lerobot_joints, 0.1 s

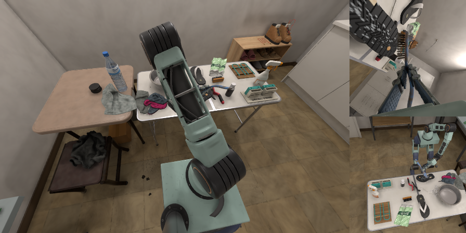R joints -22 52 -15 124 71 -67 43, 538 -179 185, 53 -83 -18, 68 29 67, 9. Torso joints 305. Base. Camera -10 124 729, 55 -9 -83, -16 -99 0
{"j1.pos": -22.4, "j2.pos": 52.4, "j3.pos": -14.9, "j4.pos": 124.2, "j5.pos": 71.4, "j6.pos": -67.3, "j7.pos": 42.9, "grip.pos": 6, "t1.pos": 305.1, "forward.pos": 0.0, "left.pos": 0.0, "turn_left.pos": 0.0}

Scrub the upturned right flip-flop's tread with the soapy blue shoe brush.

{"j1.pos": -17.6, "j2.pos": 52.1, "j3.pos": -15.7, "j4.pos": 128.8, "j5.pos": 58.7, "j6.pos": -68.1, "j7.pos": 65.4, "grip.pos": 0, "t1.pos": 305.1, "forward.pos": 0.0, "left.pos": 0.0, "turn_left.pos": 0.0}
